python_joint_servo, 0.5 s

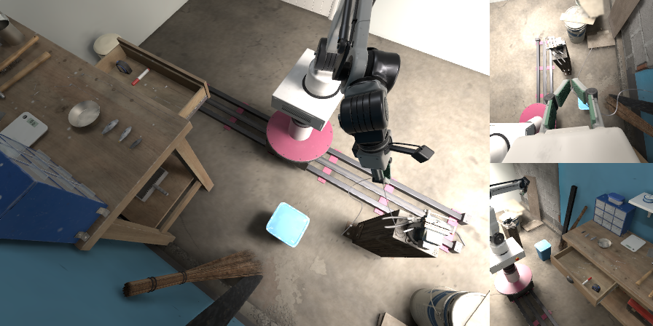R joints 69 8 100 34 81 -77, 375 -518 1101, 57 5 -82, 9 -100 0, 5. Torso joints 161. Base. Camera 198 -868 1689, -25 29 -92, 83 55 -5
arm.servo_j([1.207, 0.141, 1.752, 0.597, 1.416, -1.344])
arm.gripper.move(0.005)
torso.move(0.161)
base.move(0.000, 0.000, 0.000)

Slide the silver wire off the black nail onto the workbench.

arm.servo_j([1.209, 0.141, 1.752, 0.599, 1.417, -1.346])
arm.gripper.move(0.007)
base.move(-0.045, -0.001, -0.066)
